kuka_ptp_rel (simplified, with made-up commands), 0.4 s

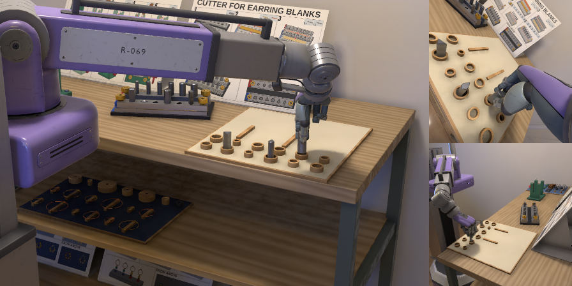R joints 47 81 115 37 -73 -81, 545 -370 63, 0 0 -100, 91 42 0, 7, tips 16 37 122, 24 61 123, 6 58 123, -8 29 69, -17 30 60. Torso joints 702. Base. Camera -864 -854 626, 83 42 -37, 45 -89 1

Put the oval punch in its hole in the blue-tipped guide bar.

PTP_REL {A1 0.01, A2 2.10, A3 -2.7, A4 -0.37, A5 -1.69, A6 1.30}
GRIP(0.0)
SET_ring({ring_x 0.1, ring_y 1.1, ring_z -1.0})
